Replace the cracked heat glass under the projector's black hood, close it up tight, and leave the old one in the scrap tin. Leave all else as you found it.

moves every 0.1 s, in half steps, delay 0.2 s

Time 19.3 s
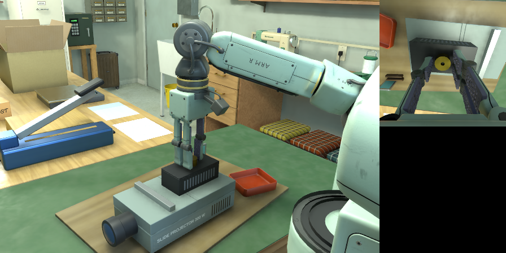C521 R502581417500600500425500434035e585548394

R501500498500606500500e501494496
R500500500500606500500e499502502
R500500500500606500500e500500500
R500500500500606500500e500500500
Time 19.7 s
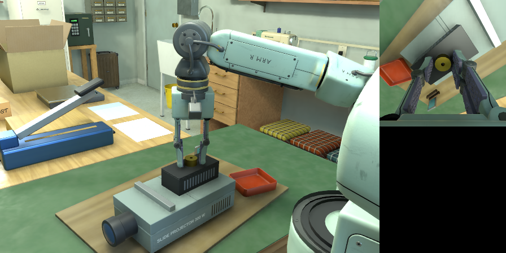C521 R502581417500600500400500505035e586543391

R500500500500604500500e499502502
R500500500500606500500e500498500
R500500500500606500500e501506503
R500500500500606500500e502502501
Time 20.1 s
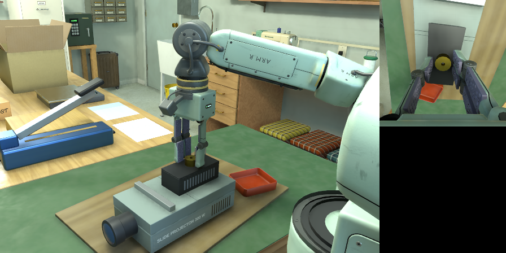C521 R502581417500600500425500566035e585543391

R498500499500606500500e499502502
R498500499500606500500e502496497
R500502500500606500500e503502499
R500500500500608500500e500500500
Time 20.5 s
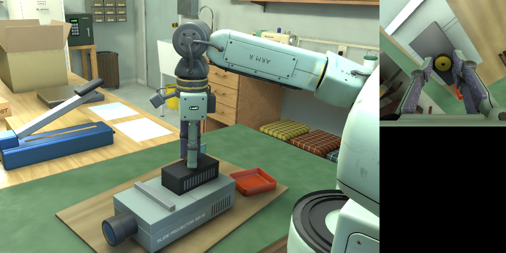C521 R502581417500600500502500600035e585543391

R500500500500606500500e500500500
R500500500500606500500e500500500
R500500500500604500500e501498498
R500500500500606500500e501506503
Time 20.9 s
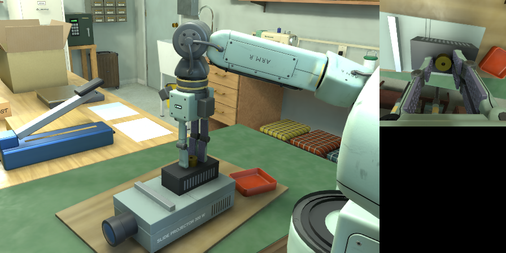C521 R502581417500600500571500570035e586543391

R500500500500606500500e499502502
R499500502500606500500e499502502
R500500500500598500484e501492496
R500500500500566500500e499494497
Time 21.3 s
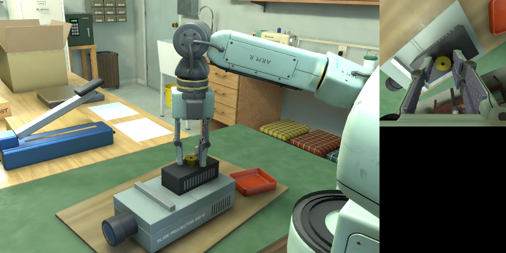C521 R502581417500600500600500510035e586543391

R500500500500522500500e499506504
R500500500500466500500
R500500500500418500500
R500500500500396500500e493532517
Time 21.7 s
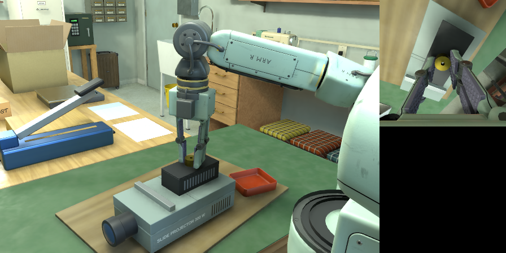C521 R502581417500600500594500466026e586543391

R500500500500392500500e498506503
R500500500500390500490e501498498
R500500500500392500500e502494497
R500500500500390500500e499504502
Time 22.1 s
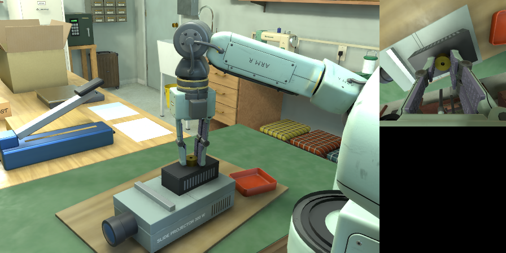C521 R502581417500600500593500537025e585548394

R498500499500392500500e500500500
R498500499500392500500e501496498
R498500499500392500500e500500500
R498500499500392500500e500502500
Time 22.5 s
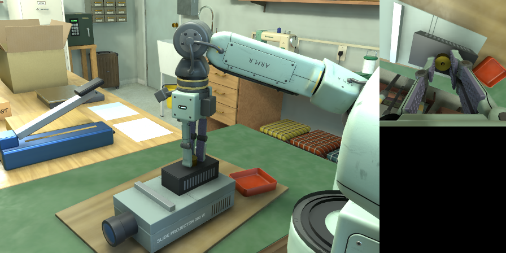C521 R502581417500600500538500593025e585548394

R498500499500390500500e502504501
R499500497500392500500e502494497
R499500497500392500500e501506503
R499500497500392500500e501498498
